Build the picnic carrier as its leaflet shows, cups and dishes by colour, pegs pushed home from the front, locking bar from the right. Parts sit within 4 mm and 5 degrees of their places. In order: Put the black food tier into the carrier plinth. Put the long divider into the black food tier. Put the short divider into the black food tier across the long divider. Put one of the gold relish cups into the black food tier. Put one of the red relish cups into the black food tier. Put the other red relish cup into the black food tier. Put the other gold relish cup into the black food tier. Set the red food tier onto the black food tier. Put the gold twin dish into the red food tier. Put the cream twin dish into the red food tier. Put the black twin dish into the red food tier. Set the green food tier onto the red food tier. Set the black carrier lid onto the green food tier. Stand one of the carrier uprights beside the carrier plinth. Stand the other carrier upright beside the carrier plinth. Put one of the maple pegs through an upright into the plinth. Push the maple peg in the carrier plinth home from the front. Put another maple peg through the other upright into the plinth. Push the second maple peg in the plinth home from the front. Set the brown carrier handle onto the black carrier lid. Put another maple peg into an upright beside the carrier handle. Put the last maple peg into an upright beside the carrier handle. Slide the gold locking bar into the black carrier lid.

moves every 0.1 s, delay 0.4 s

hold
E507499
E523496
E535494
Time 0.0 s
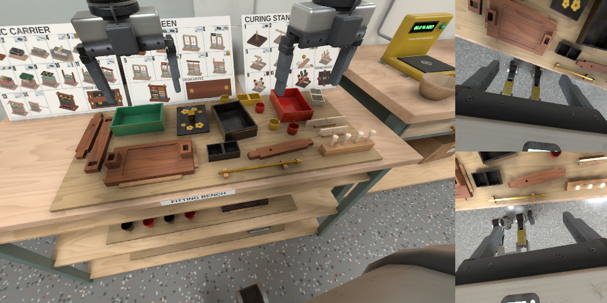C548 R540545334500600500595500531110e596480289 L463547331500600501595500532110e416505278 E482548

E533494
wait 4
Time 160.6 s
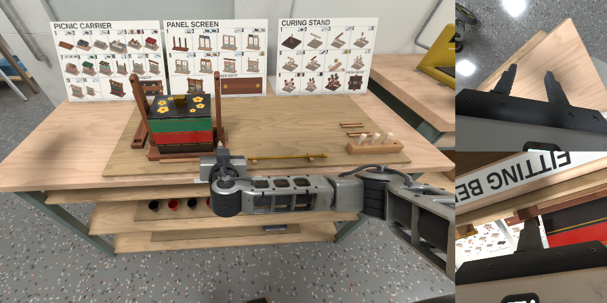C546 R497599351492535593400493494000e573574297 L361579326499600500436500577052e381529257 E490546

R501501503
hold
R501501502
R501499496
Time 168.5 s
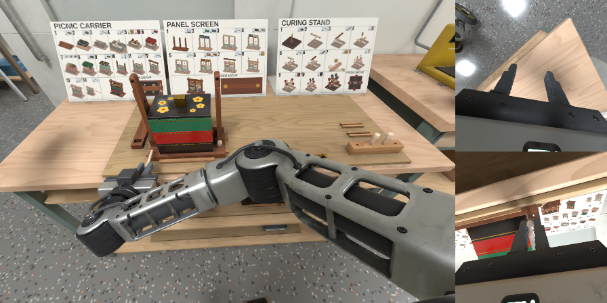C546 R448598334495534594400500495012e518558297 L361579326499600500436500577052e381529257 E490546

hold
R500501502
R500501505499499500500
R500501506
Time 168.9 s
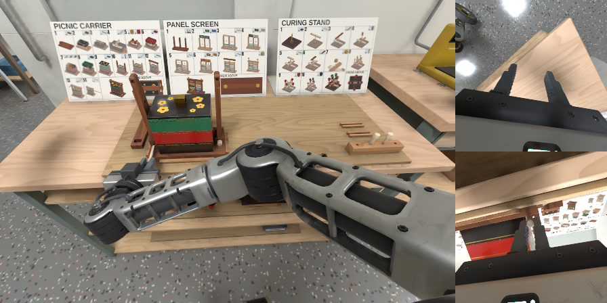C546 R447598338495534594400500495012e518558298 L361579326499600500436500576052e381529257 E490546

R500500505499500500500
R500500504
R500500504
R500500504
R500500504
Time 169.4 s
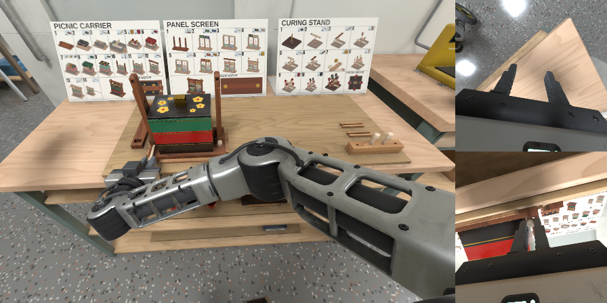C546 R447599340494535593400500494012e519557298 L361579326499600500436500576052e381529257 E490546

hold
hold
hold
R499500502
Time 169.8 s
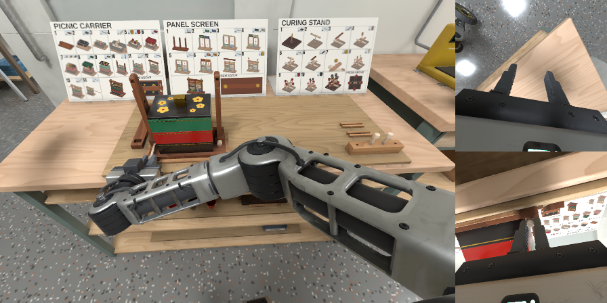C546 R447599341494536593400500494012e519557298 L361579326499600500436500577052e381529257 E490546

R499501504500500499500
R499501507
R500500510
R500500514
R499500516
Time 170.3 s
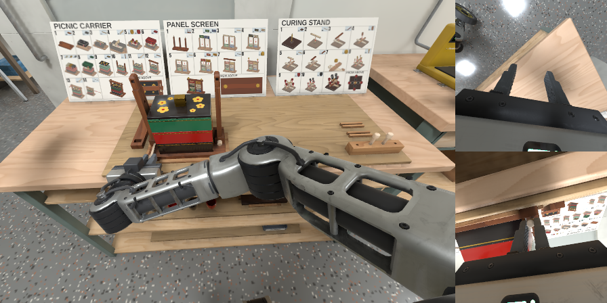C546 R447599342494535593400500494012e519557298 L361579326499600500436500577052e381529257 E490546

R499500514
R499500511
hold
R500500501500500500510
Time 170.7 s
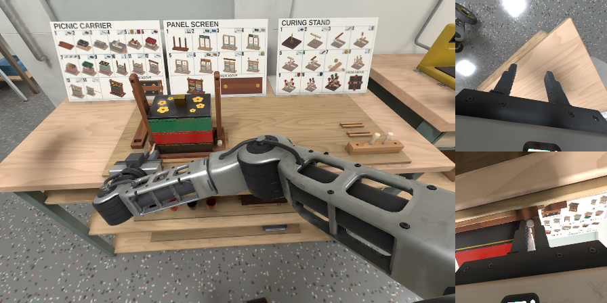C546 R447599347495536593400501494012e518556298 L361579326499600500436500576052e381529257 E490546

R500500500500500500506
hold
hold
R500500499
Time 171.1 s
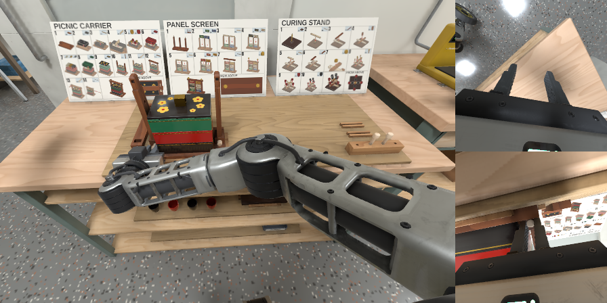C546 R447599351495536593400501494012e518556298 L361579326499600500436500576052e381529257 E490546

R501500491
R501500484e501499501
R501500487e500498501
hold
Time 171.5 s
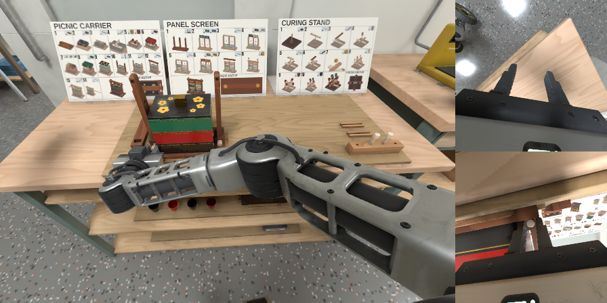C546 R447599351495536593400501494018e518556298 L361579326499600500436500576052e381529257 E490546

hold
R500500501500500500482
hold
hold
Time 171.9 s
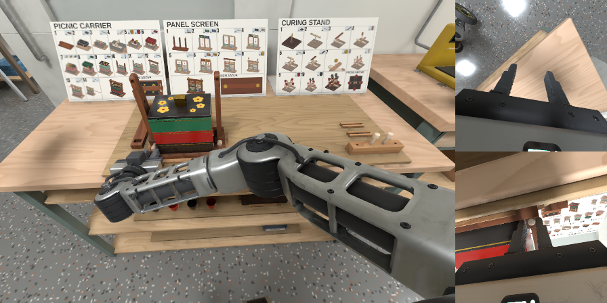C546 R447599347495535593400501494018e518556299 L361579326500600500436500576052e381529257 E490546

hold
hold
R499500505
R499500511
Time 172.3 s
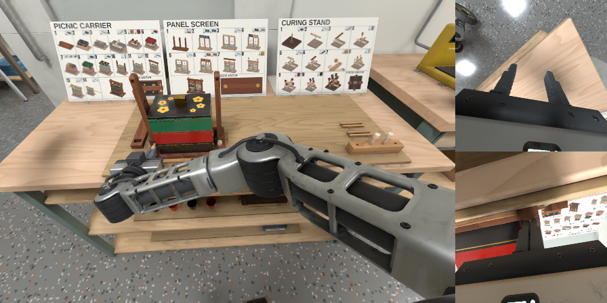C546 R447599347495535593400501494000e518556299 L361579326499600500436500576052e381529257 E490546

R499500513
R499500512
R500500508
hold
